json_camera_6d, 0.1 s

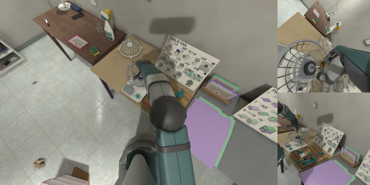R 22 -160 843, 22 31 93, -43 -82 38, 9, tips 18 29 107, 18 63 108, 6 44 64. Base. Head 90 65. Camera 884, 0 -42 -91
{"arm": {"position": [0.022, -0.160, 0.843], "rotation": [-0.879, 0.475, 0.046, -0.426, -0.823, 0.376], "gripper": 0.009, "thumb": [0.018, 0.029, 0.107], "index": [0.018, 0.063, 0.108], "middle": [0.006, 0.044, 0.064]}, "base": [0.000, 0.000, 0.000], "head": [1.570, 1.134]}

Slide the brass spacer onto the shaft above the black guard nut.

{"arm": {"position": [0.022, -0.156, 0.853], "rotation": [-0.872, 0.488, 0.046, -0.437, -0.817, 0.377], "gripper": 0.000, "thumb": [0.018, 0.033, 0.105], "index": [0.019, 0.058, 0.106], "middle": [0.006, 0.044, 0.064]}, "base": [0.000, 0.000, 0.000], "head": [1.569, 1.134]}
